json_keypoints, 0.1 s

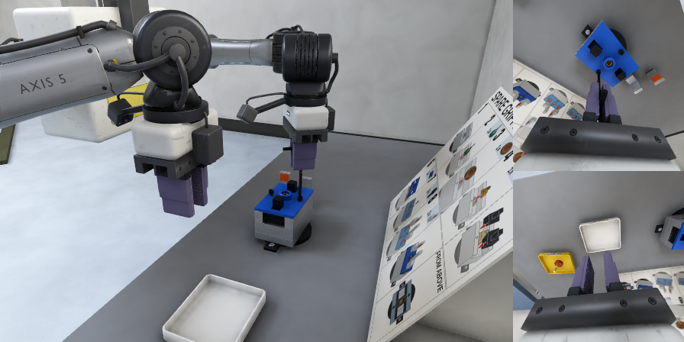R 463 -367 185, 0 0 -100, -1 100 0, 19. L 534 -117 151, 0 0 -100, -53 85 0, 5. Base. Camera 701 -684 390, -38 83 -40, 91 41 -2
{"right": {"points": [464.0, -366.6, 305.5, 463.7, -386.6, 185.5, 463.2, -347.2, 185.4]}, "left": {"points": [534.4, -116.9, 271.2, 527.6, -106.4, 151.3, 540.6, -127.2, 151.2]}, "base": [0.0, 0.0, 0.000]}

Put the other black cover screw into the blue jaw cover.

{"right": {"points": [464.0, -366.7, 305.2, 463.7, -386.7, 185.2, 463.2, -347.3, 185.1]}, "left": {"points": [534.4, -116.2, 265.6, 527.1, -109.0, 145.7, 541.1, -123.2, 145.6]}}
